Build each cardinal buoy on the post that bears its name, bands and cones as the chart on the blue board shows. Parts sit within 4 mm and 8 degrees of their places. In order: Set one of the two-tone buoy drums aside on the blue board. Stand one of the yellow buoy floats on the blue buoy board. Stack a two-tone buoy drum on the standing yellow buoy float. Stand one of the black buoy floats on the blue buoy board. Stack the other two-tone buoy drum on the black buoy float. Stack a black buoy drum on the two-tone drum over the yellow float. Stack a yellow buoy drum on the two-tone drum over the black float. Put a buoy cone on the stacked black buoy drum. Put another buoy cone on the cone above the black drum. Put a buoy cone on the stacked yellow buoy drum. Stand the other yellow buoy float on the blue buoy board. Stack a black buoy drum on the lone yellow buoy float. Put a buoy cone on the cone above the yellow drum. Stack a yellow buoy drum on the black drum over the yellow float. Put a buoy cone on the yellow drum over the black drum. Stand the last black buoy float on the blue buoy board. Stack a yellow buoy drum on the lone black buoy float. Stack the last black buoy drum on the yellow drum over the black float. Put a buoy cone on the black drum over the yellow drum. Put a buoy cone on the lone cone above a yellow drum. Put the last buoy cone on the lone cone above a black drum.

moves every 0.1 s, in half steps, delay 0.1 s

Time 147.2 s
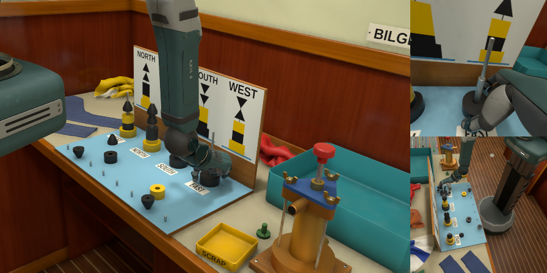C524 R517634488486586548596499528043t515507624i515587625m506544571e486505438

R506448482501504502500
R506452464501506502500i500495500
R496468451503508501500t500504500i500495500
R478486448503506501500t500504500i500495500
R448500452504502502500t500500501i500499500
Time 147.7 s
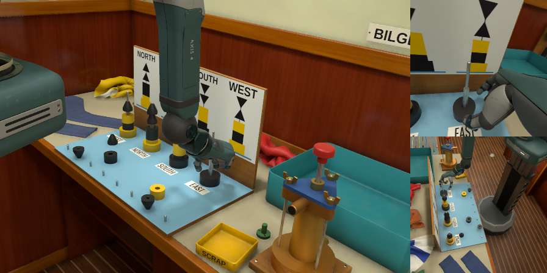C524 R516624480488586550597500523033t515514624i515580625m506543574e487494435

R426506458505498501500t500504500i500495500m500500499
R411510465505494501500t500501500i500499500m500500501
R408510472507492503500t500504499i500495499m499500500
R413510476505492501500t500501500i500501500m500500501
R422510479504492502500t500499500
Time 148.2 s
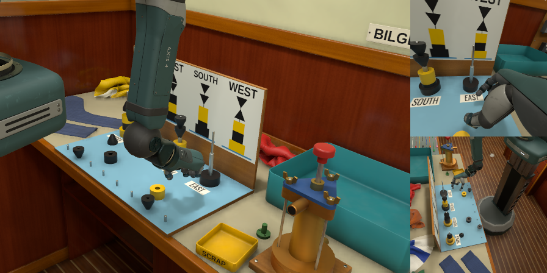C524 R496625470486583554597500526027t515517624i515575625m506543574e484495438

R437508484504492502500t500499500
R456506489503494501500t500499500
R476502496
hold
R498500501
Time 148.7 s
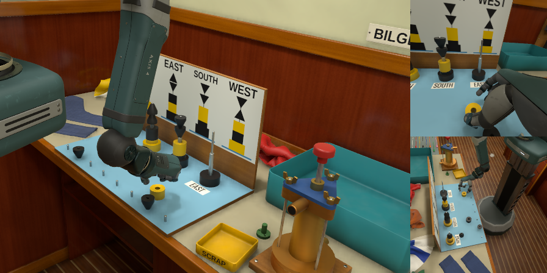C524 R484627466482582555595500531029t515516624i515577625m506543574e479500443

hold
R498504501
R498516501
R498530501498498501500
R500534500
R502532499500500500500t500505500i500495500
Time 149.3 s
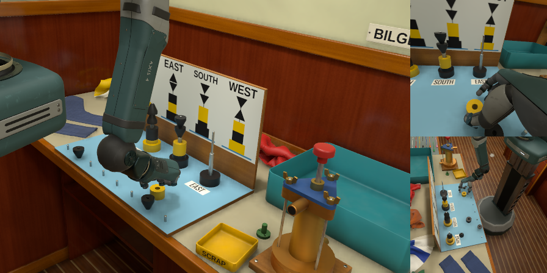C524 R484631466481582554595501531029t515516624i515577625m506543574e479503443

R502520499
R500510500i500495500
Rt500504500i500495500
Ri500495500
Rt500500501i500499500
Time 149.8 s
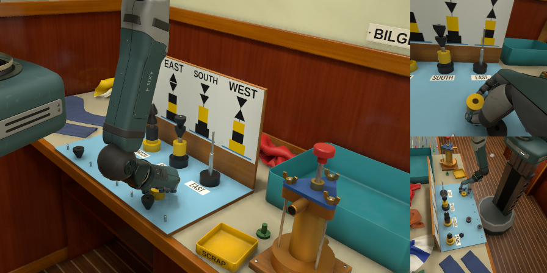C524 R484635466482582554595500531021t515521624i515571626m506543574e479508444

Rt500503500i500496499m500500499
Rt501508498i501492498m500500497
Rt501512497i501488497
R502496499m500500497
R505480501t500512498i501488498m500500497
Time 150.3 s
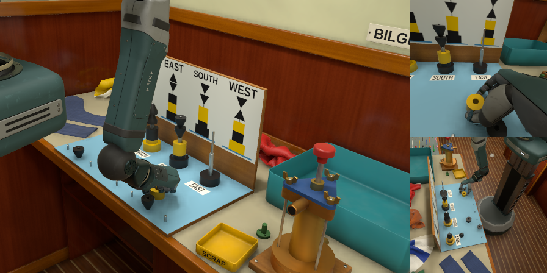C524 R484635466482582554595500531019t516522624i515570625m507544572e479508444

R509458504m500500497
R523438512499502498500m500500497
R537424519500504500500m500500497
R548420525500506500500
R552420527500506500500m500500497
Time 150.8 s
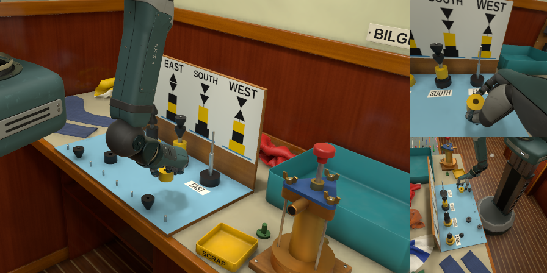C524 R490620469483582555596500529019t515522624i515569626m507544567e480494441

R553422529500506500500
R554422528500506500500m500500497
R556426531500506500500
R558432535500506500500
R562448540m500501499
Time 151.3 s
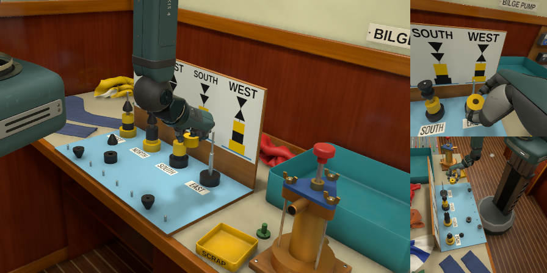C524 R504600477486582555597500524019t515522624i515569626m507544564e479473433

R559466544502504499500
R549486538
R536498529
R518502515
R507502503500500500500
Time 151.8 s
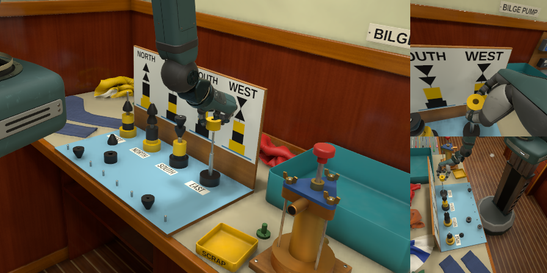C524 R517594487488582556598500521020t515522624i515569626m507545563e479468430

hold
hold
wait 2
R498510504
R497524507
R499542505
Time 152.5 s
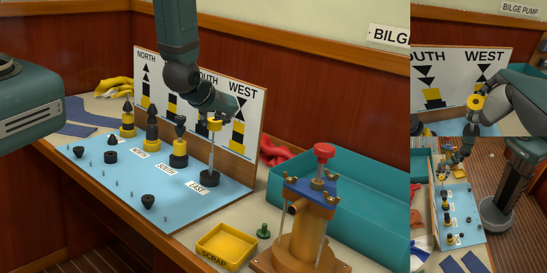C524 R517595487488582556598500521020t515522624i515569626m507545563e480470430

R501556502
R500564500
R499566498
R499558498
R500550500
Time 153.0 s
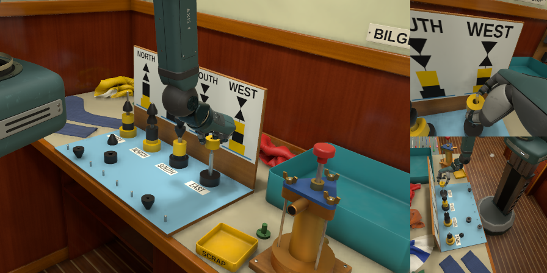C524 R517610488488582556598500521020t515522624i515569626m507545563e483483435

R502558499
R502570499
R501564502
R500544500t501509499i501491498
R500524500t501503500i501497500
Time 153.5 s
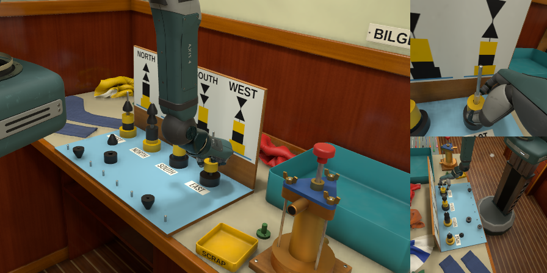C524 R517626488488582556598500521019t514523624i515569626m507545563e485498438

R500512500t500499500i500501500
Rt500497500i500503500
Rt500495500i500505500
Rt500493500i500509500m500499505
Rt501496500i500506500m500498507
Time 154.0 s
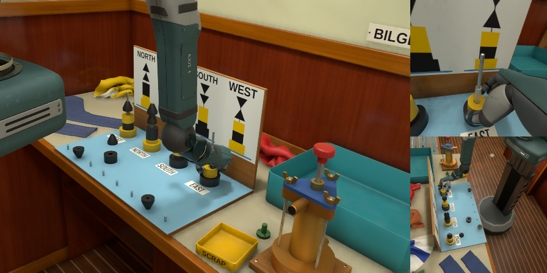C524 R517629488488582556598500521024t514520624i515572626m507545563e486501438

Rt501499500i500503500m500498508
R500496500m500500506
R500476500i500499500m500501504
R500450500m500501503
R500422500
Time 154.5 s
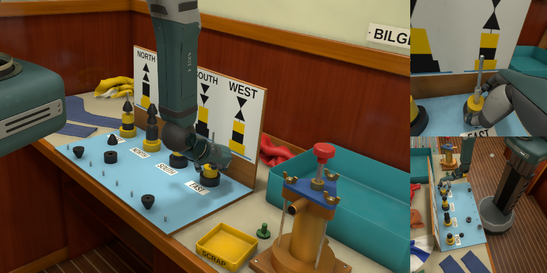C524 R517627488488582556598500521029t515516624i515578626m507543572e485500438

R498404501500498500500
R487404506
R471416510498494501500
R451440516500490500500
R434468522500486500500
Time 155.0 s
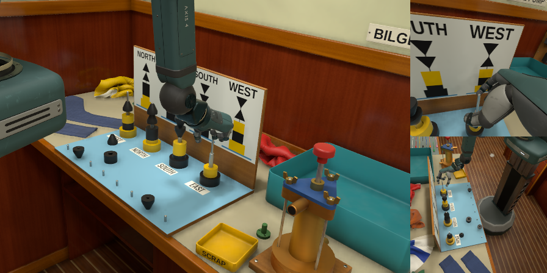C524 R514605489487582556597500523029t515516624i515578626m507543574e481478434

R416496527500482500500
R406514531500480500500
R400526532500480500500
R399528533501480502500
R399528533501478502500
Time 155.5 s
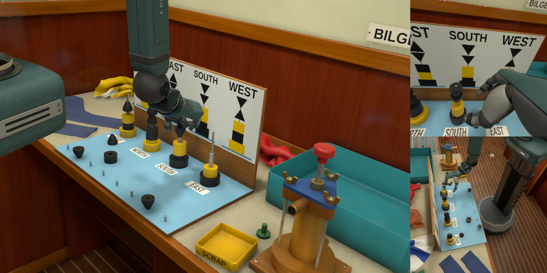C524 R492604495479582553592500538029t515516624i515578626m507543574e470476440

R400528532500478500500
R400528532500478500500
R400526532500478500500
R400530532500478500500
R402534531500480500500
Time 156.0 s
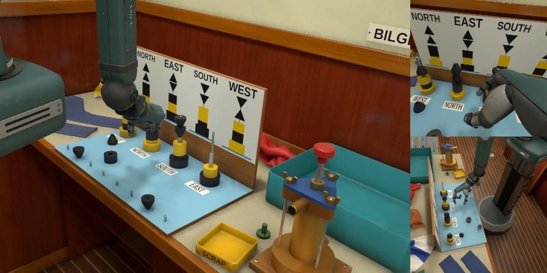C524 R466611503468582547583500556029t515516624i515578626m507543574e457482449

R413546527501482502500
R431554521500486500500
R456552513500490500500
R480544505
R496526500
